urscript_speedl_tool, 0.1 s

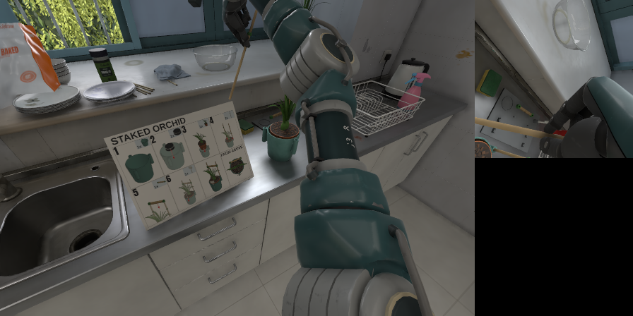R 23 136 704, 49 86 12, -39 9 92, 0, tips 15 37 125, 17 55 126, 6 44 66, -10 41 59, -22 40 54. Base. Head -48 40. Camera 588, 0 65 76, 100 0 0

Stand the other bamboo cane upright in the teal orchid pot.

speedl(in_tool([0.017, 0.051, 0.182, 0.03, -0.65, 0.09]), a=5)
rq_move(255)
set_thumb([0.000, 0.000, 0.000])
set_index([0.000, 0.000, 0.000])
set_middle([0.000, 0.000, 0.000])
set_ring([0.000, 0.000, 0.000])
set_little([0.000, 0.000, 0.000])
set_base([0.000, 0.000, 0.00])
set_head([0.00, 0.00])
